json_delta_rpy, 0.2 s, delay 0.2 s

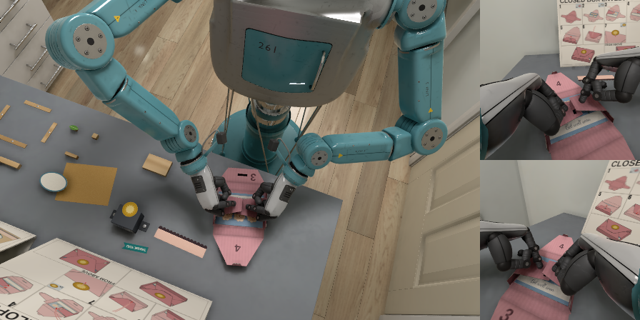R 463 -57 864, -8 61 -79, 99 13 0, 0, tips 21 44 80, 18 46 124, 6 44 75. L 458 -8 852, 8 -61 -79, -99 -13 0, 0, tips 21 -44 80, 18 -47 124, 6 -43 75. Base. Camera 718 -29 1733, -40 -3 -92, -19 98 5

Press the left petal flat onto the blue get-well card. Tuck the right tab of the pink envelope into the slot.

{"right": {"position": {"x": -0.1, "y": -2.4, "z": 0.6}}}
